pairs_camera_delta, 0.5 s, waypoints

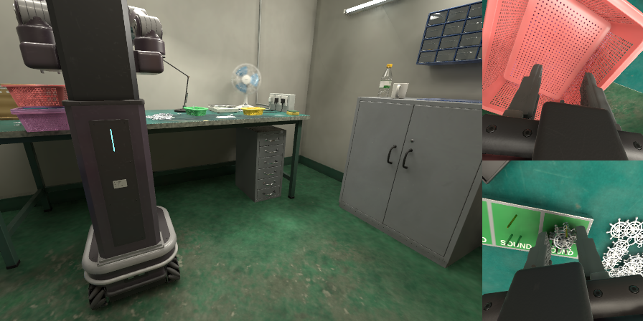R -707 -317 1429, -1 95 32, 66 -23 71, 34. L -920 -433 1059, -1 95 32, 79 -19 58, 50. Base. Camera 963, 2 -95 -32

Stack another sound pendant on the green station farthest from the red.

R: position x=+0 y=+1 z=+0 rotation rx=+0.0 ry=+0.5 rz=+0.1 grip=+15 | L: position x=+0 y=+0 z=+0 rotation rx=+0.0 ry=+0.0 rz=+0.1 | base forward=+0 left=+0 turn_left=+0.0
